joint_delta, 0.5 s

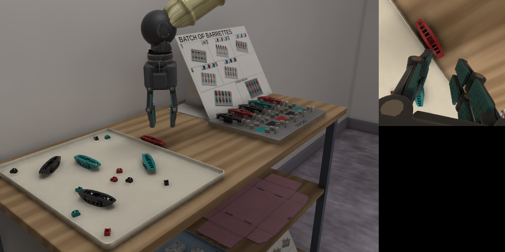R joints 119 35 46 105 -72 -60 -69, 733 -169 91, 0 -1 -100, -82 -57 0, 40. Torso joints 597. Base. Camera 157 535 411, 53 -77 -35, -82 -57 -1

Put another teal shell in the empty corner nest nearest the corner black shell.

R420371594371517463152500 B500500500
